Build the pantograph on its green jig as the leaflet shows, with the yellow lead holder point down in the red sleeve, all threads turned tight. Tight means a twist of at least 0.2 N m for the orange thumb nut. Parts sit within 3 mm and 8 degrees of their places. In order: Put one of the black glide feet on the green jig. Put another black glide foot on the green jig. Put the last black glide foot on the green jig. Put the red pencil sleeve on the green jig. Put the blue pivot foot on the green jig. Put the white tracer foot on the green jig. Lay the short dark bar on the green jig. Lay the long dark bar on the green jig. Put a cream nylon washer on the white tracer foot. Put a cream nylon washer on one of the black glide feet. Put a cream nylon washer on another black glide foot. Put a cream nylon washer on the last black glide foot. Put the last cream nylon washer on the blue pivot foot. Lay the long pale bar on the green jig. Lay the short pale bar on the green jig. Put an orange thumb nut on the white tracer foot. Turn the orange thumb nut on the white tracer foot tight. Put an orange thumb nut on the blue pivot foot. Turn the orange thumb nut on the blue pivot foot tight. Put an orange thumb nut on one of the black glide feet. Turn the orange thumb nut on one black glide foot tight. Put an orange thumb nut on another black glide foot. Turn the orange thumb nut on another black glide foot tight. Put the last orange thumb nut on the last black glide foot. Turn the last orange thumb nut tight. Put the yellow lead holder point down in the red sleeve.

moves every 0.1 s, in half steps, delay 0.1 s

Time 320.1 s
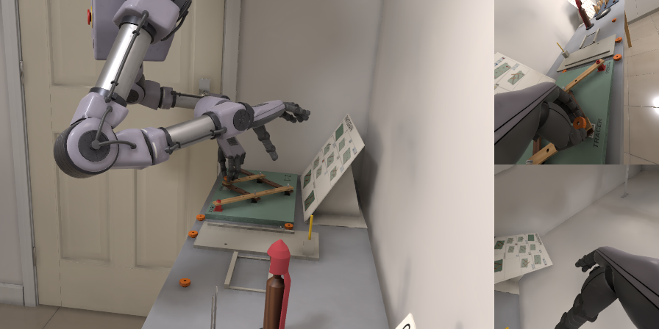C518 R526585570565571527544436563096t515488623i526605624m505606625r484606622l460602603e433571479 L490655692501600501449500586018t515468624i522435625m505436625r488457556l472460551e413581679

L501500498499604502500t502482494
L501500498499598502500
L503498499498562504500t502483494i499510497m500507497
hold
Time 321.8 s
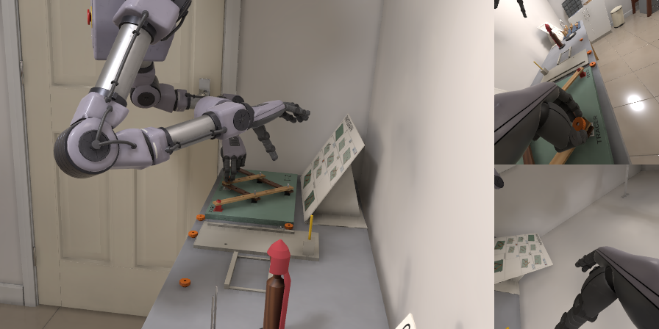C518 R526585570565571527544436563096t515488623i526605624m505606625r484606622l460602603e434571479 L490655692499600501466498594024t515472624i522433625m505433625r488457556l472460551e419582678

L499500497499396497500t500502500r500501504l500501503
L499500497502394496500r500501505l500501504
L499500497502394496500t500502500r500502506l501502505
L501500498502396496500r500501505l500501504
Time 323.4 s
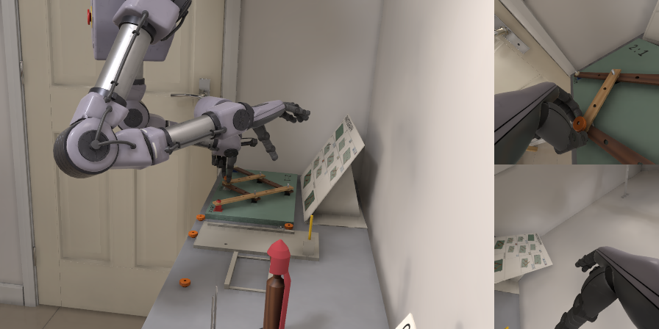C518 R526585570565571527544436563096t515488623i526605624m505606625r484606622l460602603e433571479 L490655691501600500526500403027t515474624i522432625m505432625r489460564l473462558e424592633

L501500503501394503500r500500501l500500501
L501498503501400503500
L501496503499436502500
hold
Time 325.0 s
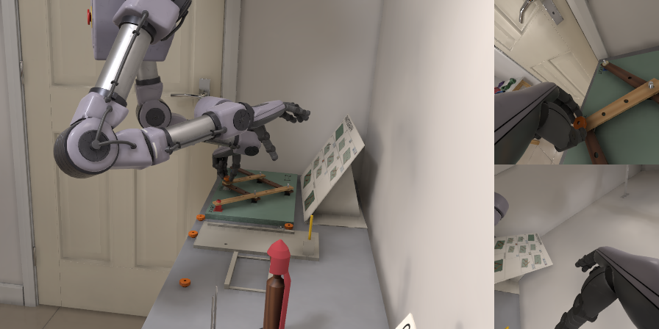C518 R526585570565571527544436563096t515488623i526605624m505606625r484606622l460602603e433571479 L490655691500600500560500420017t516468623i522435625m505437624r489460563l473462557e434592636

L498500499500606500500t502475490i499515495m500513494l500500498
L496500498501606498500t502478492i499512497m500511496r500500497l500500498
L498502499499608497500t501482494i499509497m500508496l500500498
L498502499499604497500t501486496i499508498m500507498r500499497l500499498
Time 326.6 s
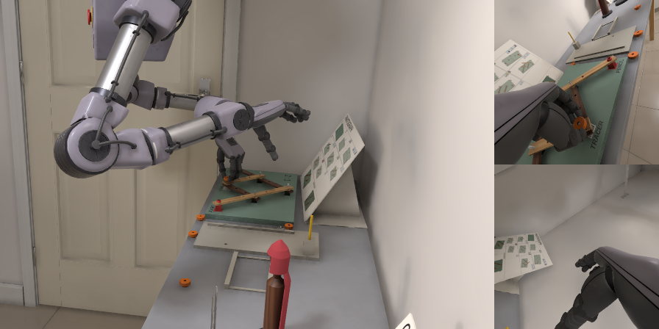C518 R526585570565571527544436563096t515488623i526605624m505606625r484606622l460602603e433571479 L490655692500600501434499575018t515469624i522435625m505437624r488457555l472460551e408580678

L500500500498606504500i499509498
L500500500498608504500t501484495
L501500498498602504500t501485495
L501500498498564504500m500507497
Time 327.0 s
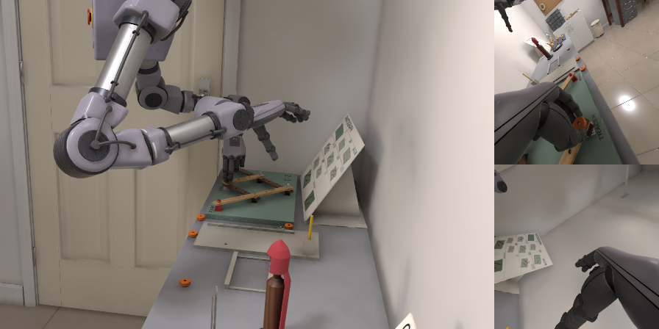C518 R526585570565571527544436563096t515488623i526605624m505606625r484606622l460602603e433571479 L490655692501600501505499600018t515469624i522435625m505437625r488457555l472460551e430583675

Lt501486496i499508497
L497500501501506503500t501487497i499508498m500506498
Li499507498
Lt501486496
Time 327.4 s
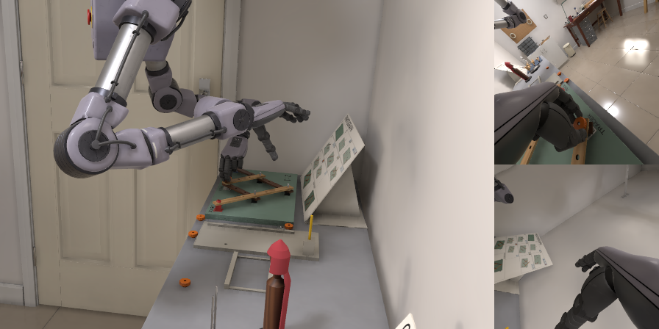C518 R526585570565571527544436563096t515488623i526605624m505606625r484606622l460602603e433571479 L490655692500600500533500595018t515470624i522435625m505437625r488457555l472460551e439584672

hold
Lt500490497i500505498m500505498
Lt500497499i500502499m500502499
L498500499499492497500t500501500i500499500m500499500
L497500501501456498500
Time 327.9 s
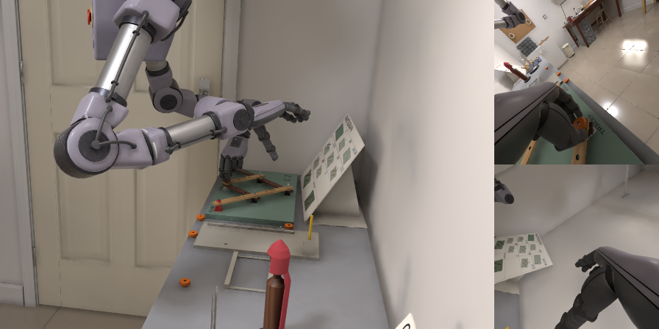C518 R526585570565571527544436563096t515488623i526605624m505606625r484606622l460602603e433571479 L490655692499600500533500594019t515470624i522435625m505437625r488457555l472460551e439584672

L497502501500418500500t500501500i500499500m500499500
L496500500500398500500i500499500m500499500
L496500500499396497500t500502500i500497500m500498500
L498500499499396497500i500498500m500498500
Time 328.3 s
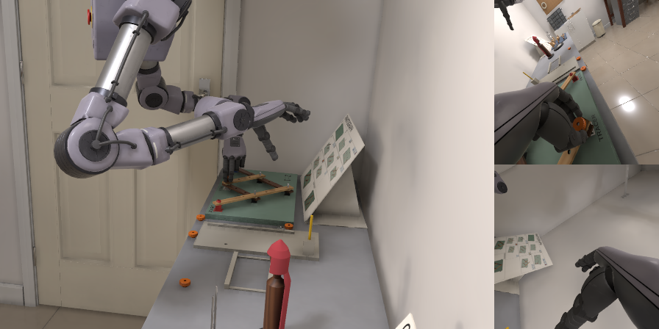C518 R526585570565571527544436563096t515488623i526605624m505606625r484606622l460602603e434571479 L490655692499600501484499599023t515472624i522433625m505435625r488457555l472460551e425583677

L498500499499394497500i500500501
L501498498499394497500i500501500
L499500497501394498500
L502500496501392498500
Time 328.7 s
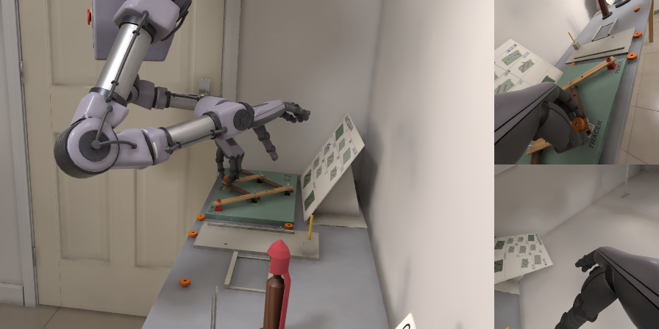C518 R526585570565571527544436563096t515488623i526605624m505606625r484606622l460602603e434571479 L489655692499600500421499561026t515473624i522432626m505433625r488457555l472460551e404580677

L502500496502396496500
L503498497503394497500
L503498497503394499500
L503498497503396499500
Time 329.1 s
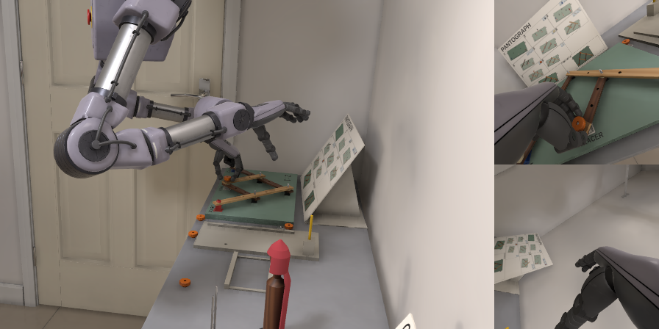C518 R526585570565571527544436563096t515488623i526605624m505606625r484606622l460602603e433571479 L489655692499600499401499488026t515473624i522432625m505433625r488457555l472460551e395584659

L503500499503394499500
L504500500504392500500
L505500498504396500500
L504498500504394502500
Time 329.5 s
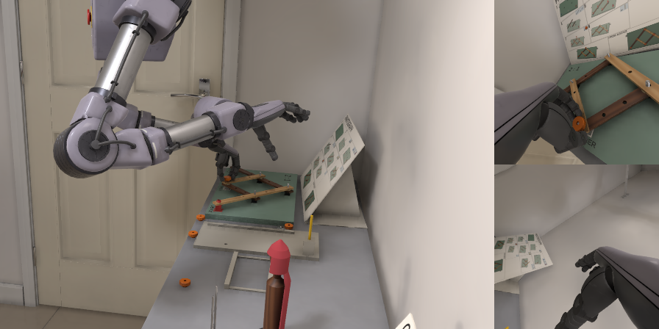C518 R526585570565571527544436563096t515488623i526605624m505606625r484606622l460602603e433571479 L489656692500600499437499423026t515473624i522432625m505433625r488457555l472460551e402589640

L504498502502392501500r500500501
L504498502502396501500
L504498502501394503500
L504498500501392503500t500501500m500499500r500502503l500501503
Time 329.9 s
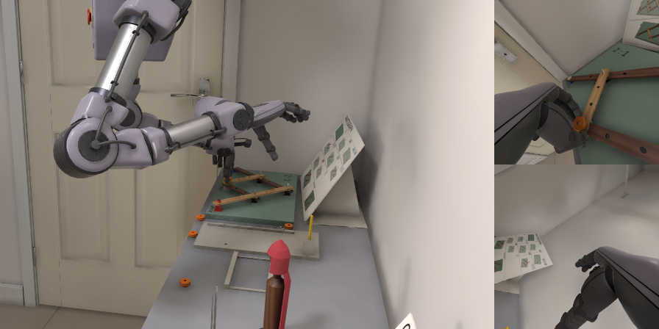C518 R526585570565571527544436563096t515488623i526605624m505606625r484606622l460602603e433571479 L490655692501600499507499400026t515473624i522432625m505433625r488457556l472460551e418592633

L504498502501392503500r500502506l501502505
L501498503501392503500i500499500r500502507l501502506
L501496503501402503500l500501505
L502496501499436502500r500500503
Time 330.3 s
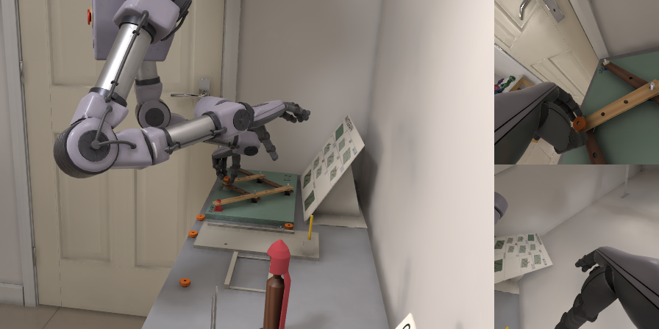C518 R526585570565571527544436563096t515488623i526605624m505606625r484606622l460602603e433571479 L490656692501600500575499434027t515474624i522432625m505432625r489459562l473462555e437592638

Lr500500502l500500502
Lr500500502l500500502
L500500500499500502500
hold
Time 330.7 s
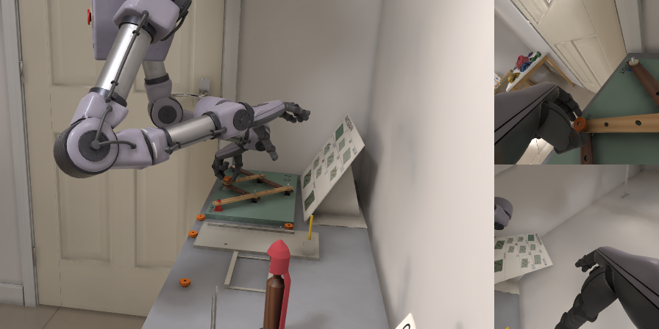C518 R526585570565571527544436563096t515488623i526605624m505606625r484606622l460602603e433571479 L490655692501600500590499457028t515474624i522431625m505432625r489460565l473462559e443590642

hold
Lt500499500i500501500m500502500
Lt500496500i500504500m500505500
L500500500500502500500
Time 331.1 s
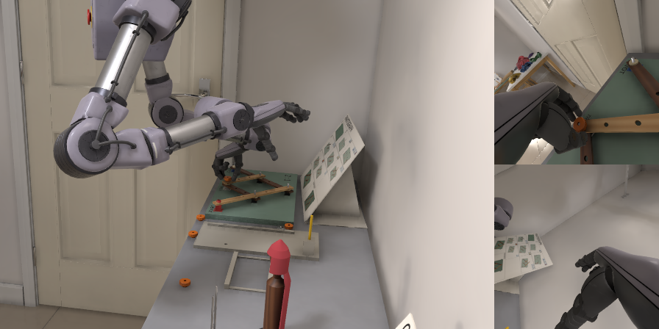C518 R526585570565571527544436563096t515488623i526605624m505606625r484606622l460602603e433571479 L490655692500600500590500457027t515474624i522432625m505433625r489460566l473462560e444590642

L500500500500508500500i500504500
L498500499500544500500t501491498i500503499m500504498r500500499l500500499
L499502497500582500500t502479493i499509497m500509496r500500497l500500497
L497502497500602500500t503471489i499513496m500513494
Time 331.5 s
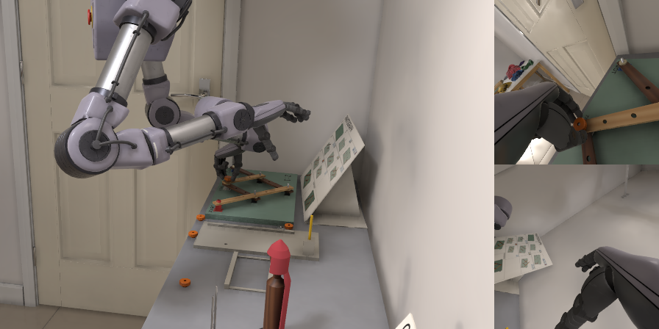C518 R526585570565571527543436563096t515488623i526605624m505606625r484606622l460602603e433571479 L491655692500600500579500439020t515471624i522435625m505436625r489460565l473462559e442591641

L499500497500606500500t503475490i499512496m500512495r500500497
L498500499501608498500t502476491i499514496m500512495r500500497l500500498
L498500499501608498500t502478492i499513496l500500498
L497500501501606498500t501480493m500511496r500500497l500500498
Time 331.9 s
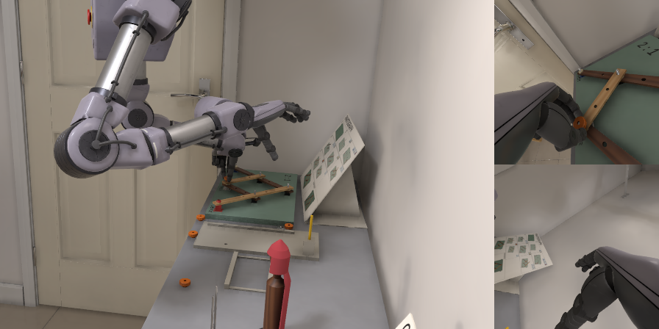C518 R526585570565571527544436563096t515488623i526605624m505606625r484606622l460602603e434571479 L490655691499600499516499401018t515468623i522435625m505437625r489460561l473462556e424592633

L497500501501608498500t501482494i499511497m500509497r500499497l500500498
L498500499501606498500t501484495i499510497m500508497l500499498
L498500499499606497500t500486496i499509498m500507497r500499498l500499498
L497502501499604497500t500487496i499508498r500499498l500499498
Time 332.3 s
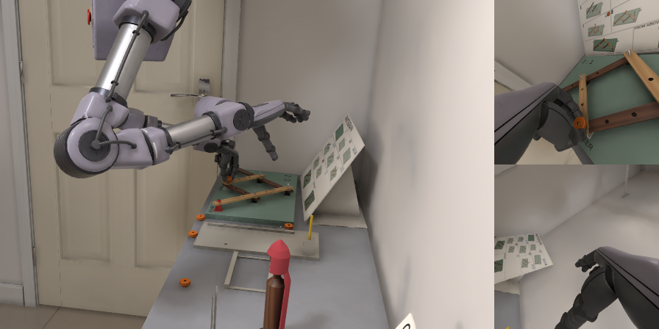C518 R526585570565571527544436563096t515488623i526605624m505606625r484606622l460602603e434571479 L490655691499600500442500418018t515469624i522435625m505437625r488459558l473462553e406590636

L497502501498604499500t500488496m500506498l500499498
L497500501498606499500i500507498r500499499
L497500501498608499500t500488497r500499499l500499499
L497502501498606499500t500487496
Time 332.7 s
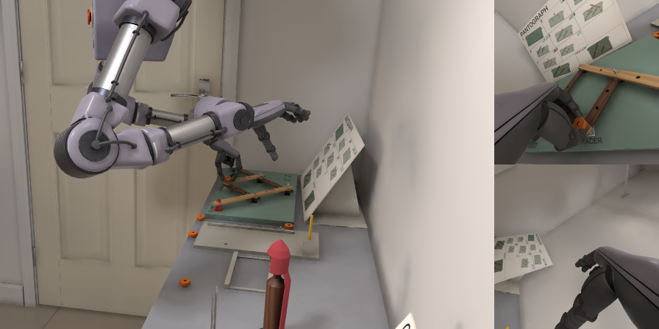C518 R526585570565571527544436563096t515488623i526605624m505606625r484606622l460602603e434571479 L490655692499600501402500481019t515469624i522435625m505437625r488458556l472460551e396586653

L498502499497604501500
L497500501497606501500
L497500501496606500500t501486496i499508498m500507497
L499500502496606500500
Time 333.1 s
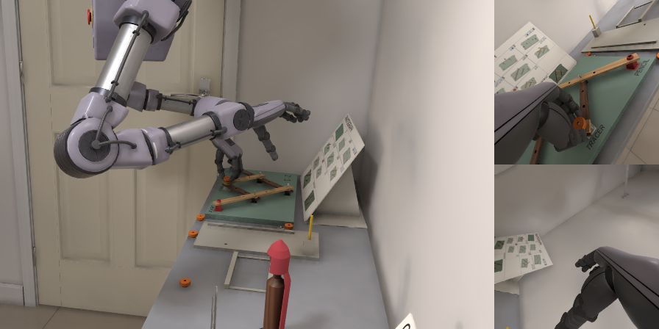C518 R526585570565571527544436563096t515488623i526605624m505606625r484606622l460602603e433571479 L490655692500600502415499553019t515469624i522435625m505437625r488457556l472460551e400580673

L499500502497608501500
L500500500499606502500
L500500500498606504500
L500500500498608504500
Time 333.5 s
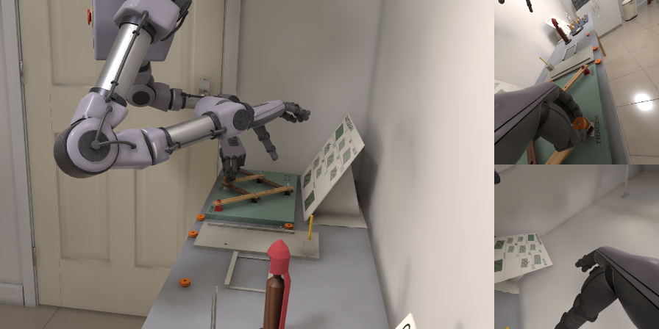C518 R526585570565571527544436563096t515488623i526605624m505606625r484606622l460602603e433571479 L490655692501600501476499597019t515469624i522435625m505437625r488457556l472460551e418582678

L502500501498600504500
L500500500498562504500
L500500500501526503500
L497500501t500488497i500507498m500505498
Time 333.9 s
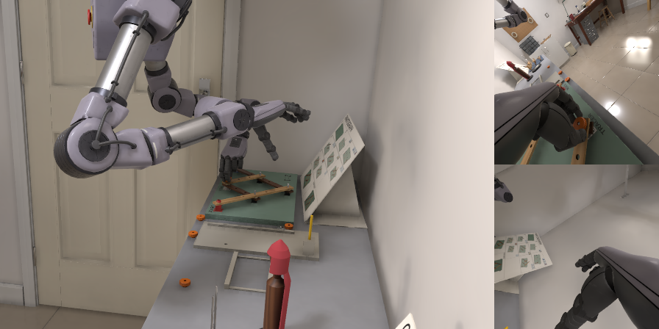C518 R526585570565571527544436563096t515488623i526605624m505606625r484606622l460602603e433571479 L490655692501600500532500595019t515469624i522435625m505437625r488457556l472460551e438584672

Lt500491498i500506499m500504499
L500500500499500502500
Lt500493498i500504499m500503499
Lt500497499i500501499m500501499
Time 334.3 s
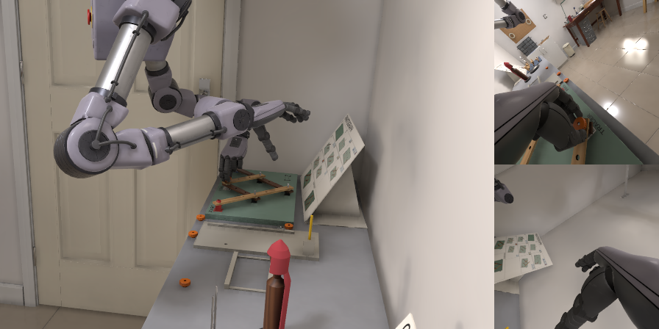C518 R526585570565571527544436563096t515488623i526605624m505606625r484606622l460602603e433571479 L490655692500600500533500595019t514470624i522435625m505437625r488457556l472460551e439584672

L498500499500492500500t500501500i500500499m500500499
L498500499502456501500i500499500
L498500499502418501500m500499500
L496500500500398500500t500501500i500499500m500499500
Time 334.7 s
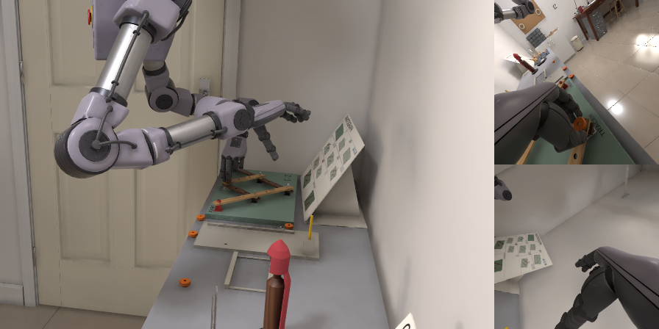C518 R526585570565571527543436563096t515488623i526605624m505606625r484606622l460602603e433571479 L490655692499600501512499599022t514472624i522434625m505436625r488457556l472460551e436584673

L496500500499396497500t500502500i500498500m500498500
L498500499499394497500i500499500
L499500497501396498500m500499500
L499500497501396498500
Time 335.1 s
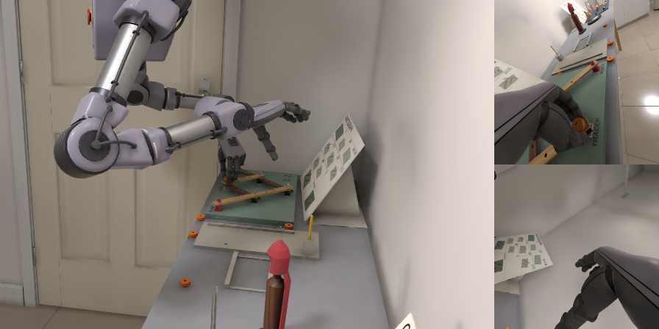C518 R526585570565571527544436563096t515488623i526605624m505606625r484606622l460602603e434571479 L490656692498600501441499580026t514474624i522432625m505433625r488457556l472460551e414581678

L499498497502394496500
L501498498502394496500
L502500496502396496500m500501500
L502500496503396499500
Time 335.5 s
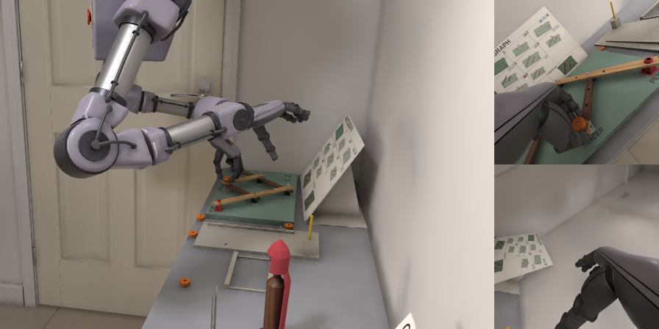C518 R526585570565571527544436563096t515488623i526605624m505606625r484606622l460602603e434571479 L489655692498600500401498516026t514474624i522432625m505433625r488457556l472460551e397581670

L502500496503396499500
L503500497503396499500
L503500499504392500500
L503500499504394500500
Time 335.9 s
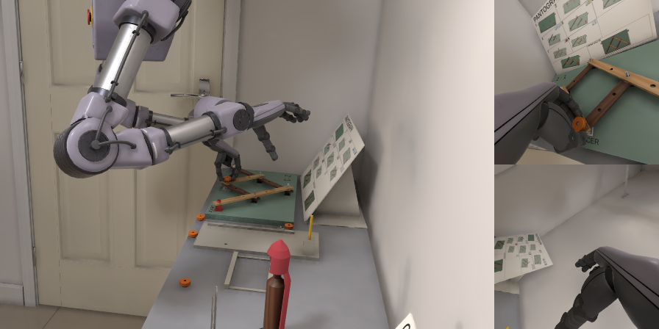C518 R526585570565571527544436563096t515488623i526605624m505606625r484606622l460602603e433571479 L490655691499600498417498444026t514474624i522432625m505433625r488457556l472460551e397587648

L503498499504394500500
L504498500504396502500
L504498500504394502500
L504500500504394502500
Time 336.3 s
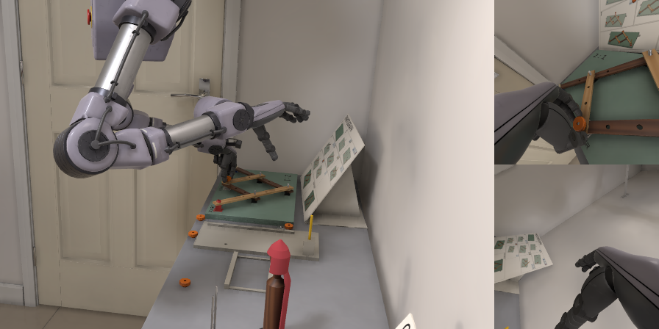C518 R526585570565571527544436563096t515488623i526605624m505606625r484606622l460602603e433571479 L490655691500600499479499402026t514474624i522432625m505433625r488457556l472460551e409591634

L502500501504394502500
L502498501501396503500
L504498502501394503500
L504498502501394503500m500499500r500502504l500501503
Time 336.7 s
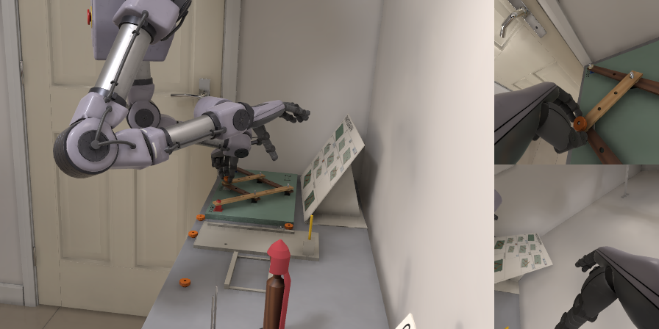C518 R526585570565571527544436563096t515488623i526605624m505606625r484606622l460602603e433571479 L490656691501600500553499415026t514474624i522432625m505434625r488457556l472460551e429592634

L501498503501402503500
L499496502499436502500l500501503
Lt501501500m500499500r500501503l500501503
Li500499500r500501504l500501504
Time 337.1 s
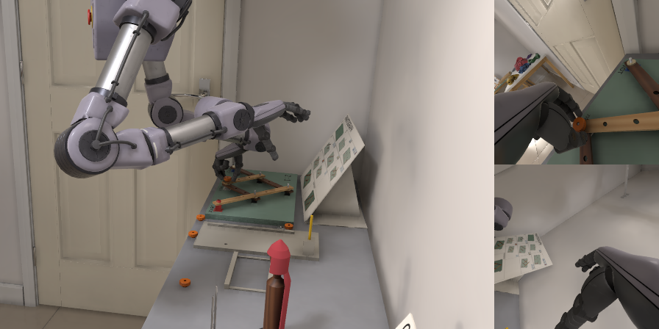C518 R526585570565571527543436563096t515488623i526605624m505606625r484606622l460602603e433571479 L491655692500600500590500457026t514474624i522432625m505433625r488459559l473461554e443590642

L500500500499500502500r500501505l500501504
Lr500500504
Lr500500503l500500502
Lt500499500i500501500m500501500
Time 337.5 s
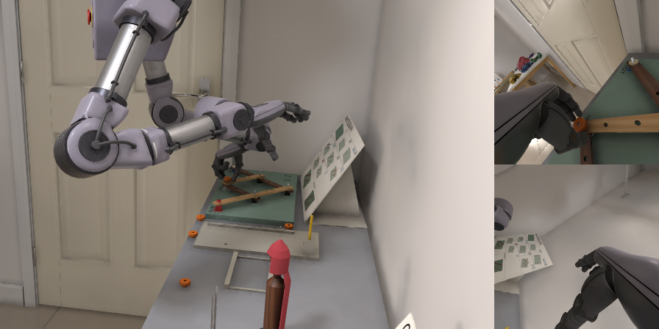C518 R526585570565571527544436563096t515488623i526605624m505606625r484606622l460602603e433571479 L490655692499600500590501457028t515475624i522432625m505432625r489460565l473462559e444590642

Lt500495500i500504500m500504500l500500501
hold
Lt500499500i500499500m500500501
L500502500501508498500t501490497i500504498m500504498r500500499l500500499
L500502500499544497500t502478493i499511497m500510496r500500497l500500497
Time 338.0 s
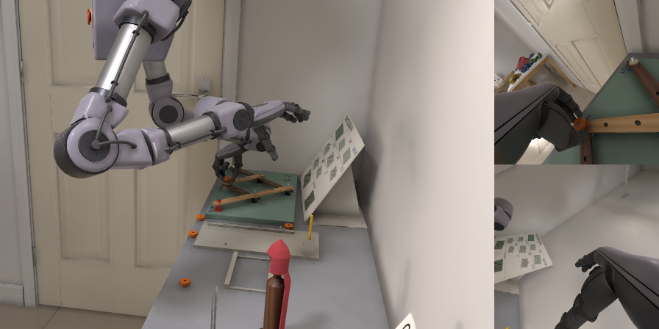C518 R526585570565571527544436563096t515488623i526605624m505606625r484606622l460602603e433571479 L490655692499600500590501457022t515472624i522434625m505435625r489460566l473462559e444590642

L498502499498582499500t503469487i499516495m500515493
L497500497500602500500t504468486i499517495m500516493r500500497
L499500497502604501500t503470487m500514494r500500497l500500498
L498500499501606498500t503473489i499515495m500513494l500500498
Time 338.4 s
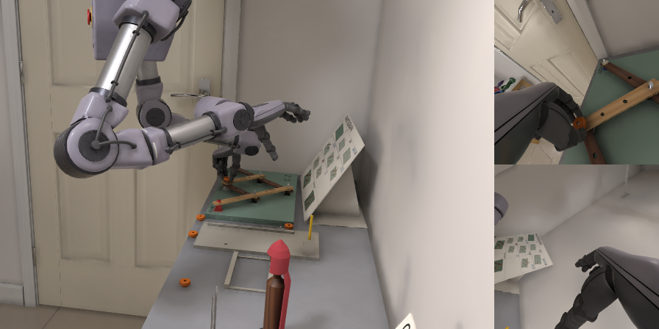C518 R526585570565571527544436563096t515488623i526605624m505606625r484606622l460602603e433571479 L491655692500600499560499420018t515468623i522435625m505436624r489460563l473462557e434592636

L498500499501608498500t502476491i499514496m500512495r500500497l500500498
L496500498501608498500t502480492i499511496m500510496r500499497l500500498
L498502499501604498500t501483494i499509497m500508497l500499498
L497502501499606497500t501486496i499508498m500506498r500499498l500499498
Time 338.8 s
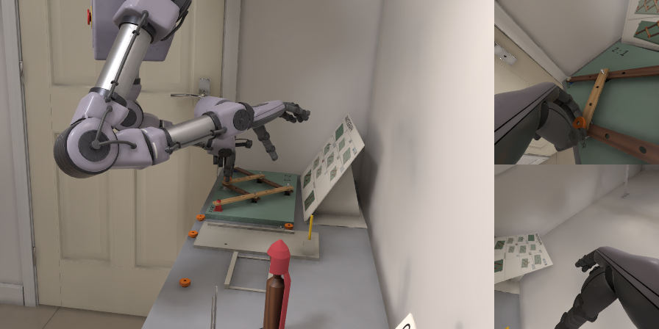C518 R526585570565571527544436563096t515488623i526605624m505606625r484606622l460602603e434571479 L490655691499600500487500401018t515468624i522435625m505436625r489460559l473462554e415592633

L497500501498608499500t501486496r500499498l500499498
L497500501498606499500t501485495m500507497l500499498
L497500501499608497500r500499499
L497500501499608497500
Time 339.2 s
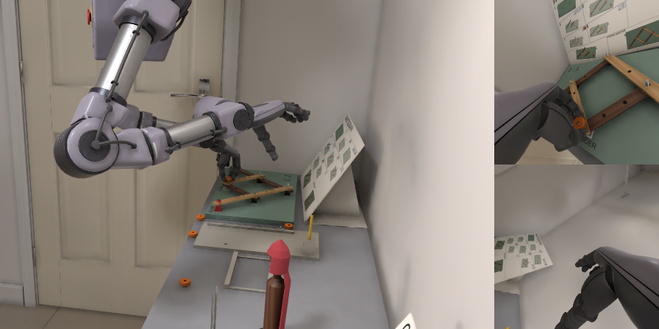C518 R526585570565571527544436563096t515488623i526605624m505606625r484606622l460602603e434571479 L490656692499600500423499437019t515469624i522435625m505436625r488458557l472461552e400588643

L497502501498608499500t501484494i499509497r500499499l500499499
L499502502498606499500t502483494i499510497m500508497
L499500502498606499500t502482494
L497500501497606501500t502478493i499511497m500509497
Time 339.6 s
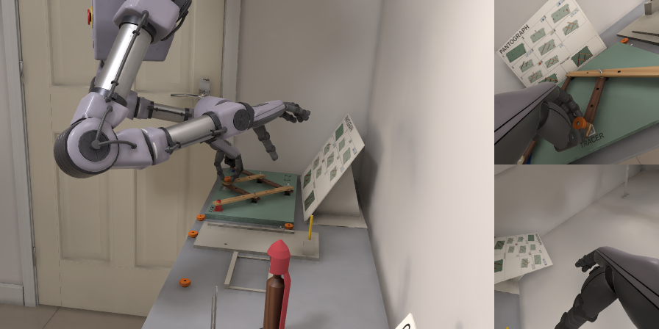C518 R526585570565571527544436563096t515488623i526605624m505606625r484606622l460602603e433571479 L490656692500600501400499508018t515469623i522435625m505436624r488457556l472460550e396583664

L499500502496608500500t502477491i499512496m500510496
L499500502496606500500t502478492
L500500500497604501500t502479492m500510496
L500500500499608502500t502480493i499512497
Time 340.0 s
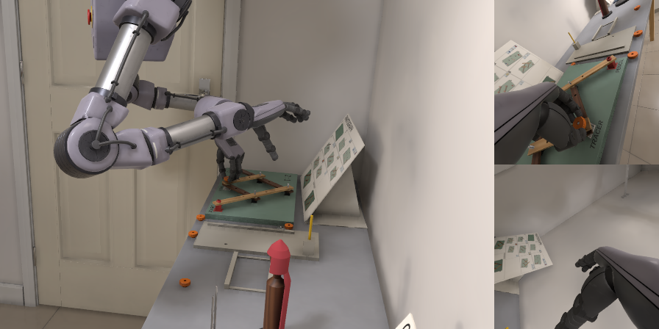C518 R526585570565571527544436563096t515488623i526605624m505606625r484606622l460602603e433571479 L490656692501600501434500575018t515468623i522435625m505436624r488457556l472460550e408580678

L502500501499608502500
L500500500498606504500
L501500498498600504500t502482494i499511497m500508497
L501500498498564504500t502483494i499510497
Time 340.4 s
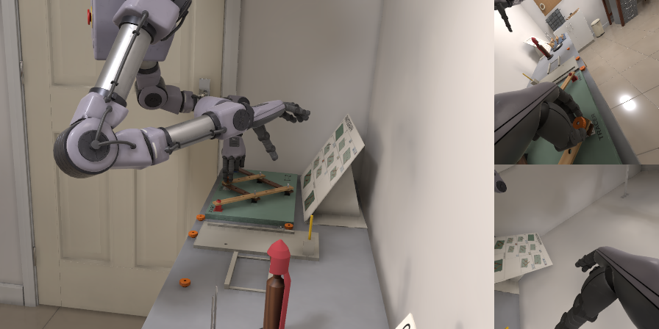C518 R526585570565571527544436563096t515488623i526605624m505606625r484606622l460602603e433571479 L490656692501600501504499600018t515468624i522435625m505436624r488457556l472460550e430583675

Lt502484495i499509497m500507498
L498500499501506503500t501485495
hold
L500500500
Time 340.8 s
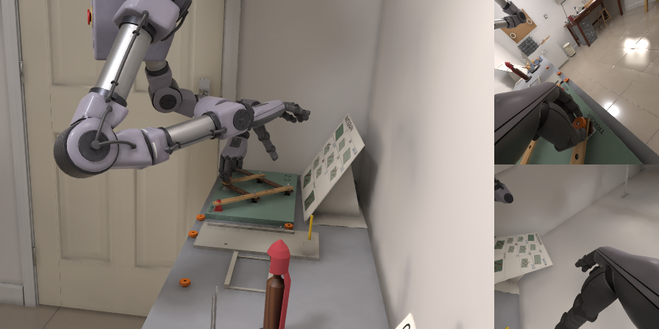C518 R526585570565571527544436563096t515488623i526605624m505606625r484606622l460602603e433571479 L490656692500600500532500595018t515469624i522435625m505436625r488457555l472460550e439584672

hold
Lt501489496i500506498m500505498
Lt500496499i500502499m500502499
L498500499500492500500t500501500i500499500m500499500
L497500501500456500500
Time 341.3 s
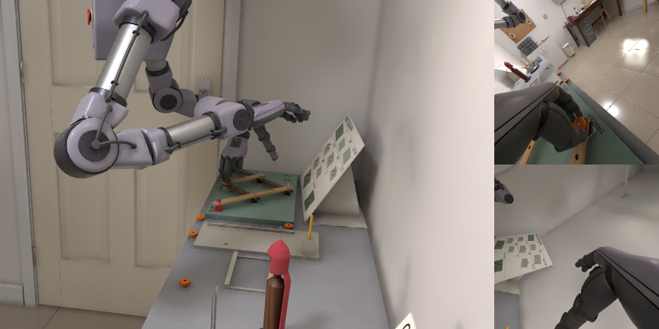C518 R526585570565571527544436563096t515488623i526605624m505606625r484606622l460602603e433571479 L490656692500600500532500595019t515470623i522435625m505436625r488457556l472460550e439584672

L497500501500418500500i500499500m500499500
L495500502500398500500t500501500i500499500m500499500
L496500498501396498500i500498500m500498500
L499500497501394498500
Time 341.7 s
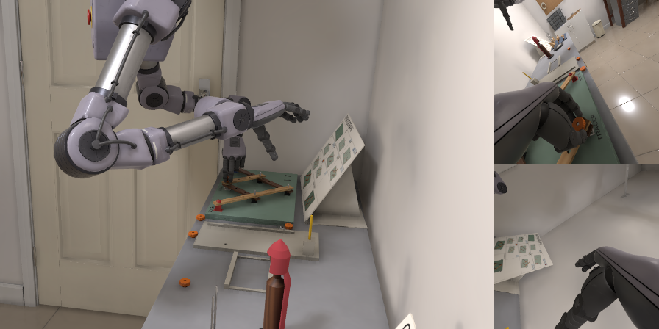C518 R526585570565571527544436563096t515488623i526605624m505606625r484606622l460602603e434571479 L490656692499600501485499599023t515471624i522433625m505433625r488457555l472460550e425583677

L499498497499394497500i500499500
L501498498499394497500i500501500
L501500498502394496500
L501500498502394496500m500501500
